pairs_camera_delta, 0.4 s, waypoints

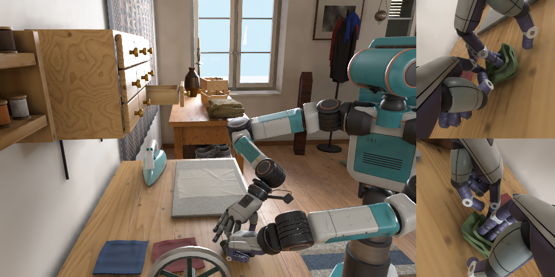R 95 303 834, -10 97 23, -80 5 -59, 37, tips 16 15 122, 21 68 123, 4 68 123, -14 120 112, -32 109 94. L 84 338 755, -20 92 35, 72 37 -58, 0, tips 33 -78 94, 29 -108 116, 5 -29 74, -8 -26 69, -19 -28 64. Camera 570, 0 -95 -31

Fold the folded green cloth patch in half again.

R: position x=+0 y=+2 z=+1 rotation rx=+0.2 ry=+0.0 rz=-0.1 grip=-1 thumb thumb_x=+0 thumb_y=+0 thumb_z=+0 index index_x=+0 index_y=-1 index_z=+0 middle middle_x=+0 middle_y=+0 middle_z=+0 ring ring_x=+0 ring_y=+0 ring_z=+0 little little_x=+0 little_y=+0 little_z=+0 | L: position x=+0 y=+16 z=+7 thumb thumb_x=+0 thumb_y=+0 thumb_z=+0 index index_x=+0 index_y=-3 index_z=-1 middle middle_x=+0 middle_y=+0 middle_z=+0 ring ring_x=+0 ring_y=+0 ring_z=+1 little little_x=+1 little_y=-1 little_z=+0
